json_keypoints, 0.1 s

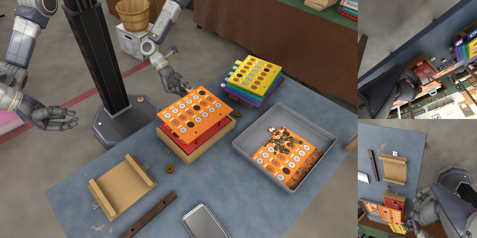R 536 -353 213, 49 85 -20, -10 -18 -98, 19, tips 15 30 124, 24 64 125, 6 64 125, -10 40 66, -22 40 59. L 608 59 114, 98 4 19, -19 9 98, 0, tips 15 -42 123, 22 -56 124, 6 -57 125, -10 -43 56, -22 -42 51. Base. Camera 1064 -380 727, -47 40 -79, 66 75 -2
{"right": {"points": [477.4, -454.9, 237.4, 537.5, -349.4, 232.1, 533.6, -356.3, 193.9], "thumb": [15.0, 29.6, 123.9], "index": [23.9, 63.7, 125.4], "middle": [6.2, 63.6, 125.4], "ring": [-9.8, 40.1, 66.1], "little": [-21.8, 39.6, 59.0]}, "left": {"points": [490.4, 54.7, 91.2, 606.2, 59.8, 123.9, 610.1, 58.1, 104.3], "thumb": [14.8, -42.3, 123.4], "index": [21.8, -55.5, 124.0], "middle": [6.0, -57.1, 125.3], "ring": [-9.9, -42.6, 55.6], "little": [-21.7, -41.5, 50.9]}, "base": [0.0, 0.0, 0.000]}

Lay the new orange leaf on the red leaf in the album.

{"right": {"points": [477.4, -455.1, 237.1, 537.5, -349.6, 232.2, 533.6, -356.4, 193.8], "thumb": [15.2, 29.5, 123.9], "index": [24.2, 64.5, 125.5], "middle": [6.5, 63.8, 124.5], "ring": [-9.8, 40.0, 66.1], "little": [-21.6, 39.6, 59.1]}, "left": {"points": [491.2, 54.8, 85.5, 606.6, 60.3, 119.4, 610.6, 58.9, 99.8], "thumb": [24.0, -84.6, 94.2], "index": [19.7, -36.6, 114.6], "middle": [4.4, -31.0, 108.5], "ring": [-10.0, -42.4, 55.6], "little": [-21.0, -40.7, 51.7]}, "base": [0.0, -0.2, 0.000]}
